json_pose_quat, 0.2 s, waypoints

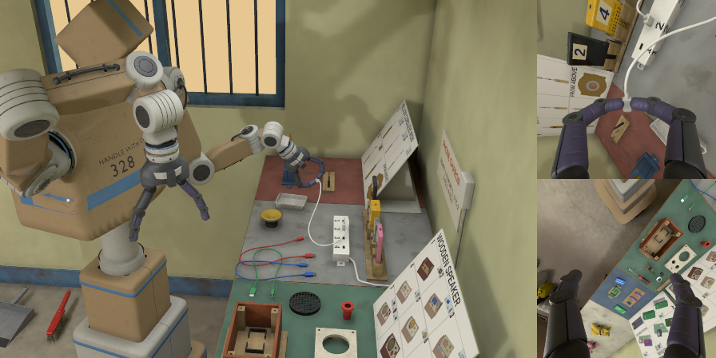R 342 -260 1251, 0 0 -100, 64 77 0, 126, tips 0 -74 146, 0 74 147. L 416 546 945, 59 30 -75, -53 -56 -64, 7, tips 0 13 129, 0 -11 130. Base. Camera 858 -1057 1854, -32 82 -48, 93 36 -1
{"right": {"position": [0.342, -0.260, 1.251], "rotation": [0.000, -0.342, -0.940, 0.000], "gripper": 0.126, "thumb": [0.000, -0.074, 0.146], "index": [0.000, 0.074, 0.147]}, "left": {"position": [0.416, 0.546, 0.945], "rotation": [0.273, -0.854, 0.382, -0.223], "gripper": 0.007, "thumb": [0.000, 0.013, 0.129], "index": [0.000, -0.011, 0.130]}, "base": [0.000, 0.000, 0.000]}

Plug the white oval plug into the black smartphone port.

{"right": {"position": [0.342, -0.259, 1.251], "rotation": [0.001, -0.339, -0.941, 0.001]}, "left": {"position": [0.462, 0.559, 1.005], "rotation": [0.276, -0.822, 0.191, -0.460], "gripper": 0.000, "thumb": [0.000, -0.001, 0.121], "index": [0.000, 0.010, 0.115]}, "base": [0.000, 0.000, -0.001]}
